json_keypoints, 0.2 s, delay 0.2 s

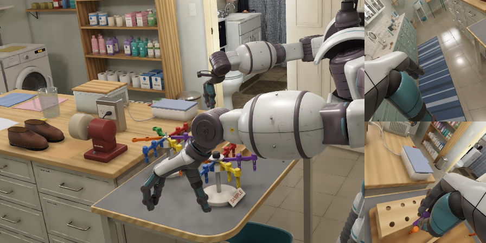R 662 -481 223, 1 0 -100, 53 -85 0, 10, tips 22 41 153, 34 70 154, 9 74 154. L 423 601 336, 0 0 -100, -100 0 0, 119, tips 21 14 152, 30 -130 154, 6 -130 154. Base. Camera 2 1582 952, 35 -87 -35, -94 -33 -9
{"right": {"points": [660.7, -481.4, 342.6, 654.2, -468.2, 222.5, 670.2, -493.7, 222.6], "thumb": [21.7, 41.3, 152.8], "index": [33.7, 69.7, 154.5], "middle": [8.8, 73.9, 154.2]}, "left": {"points": [423.0, 600.6, 456.2, 353.5, 600.7, 336.2, 492.5, 600.8, 336.2], "thumb": [21.5, 13.6, 151.9], "index": [29.9, -129.7, 153.6], "middle": [5.8, -130.2, 154.5]}, "base": [0.0, 0.0, 0.000]}

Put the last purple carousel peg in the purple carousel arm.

{"right": {"points": [659.0, -348.8, 363.2, 653.7, -339.3, 243.3, 662.8, -357.1, 243.2], "thumb": [22.5, 54.3, 149.3], "index": [33.0, 63.7, 152.2], "middle": [8.5, 67.0, 151.3]}, "left": {"points": [423.1, 600.9, 455.2, 353.6, 601.0, 335.2, 492.6, 601.0, 335.1]}, "base": [0.0, 0.1, 0.000]}
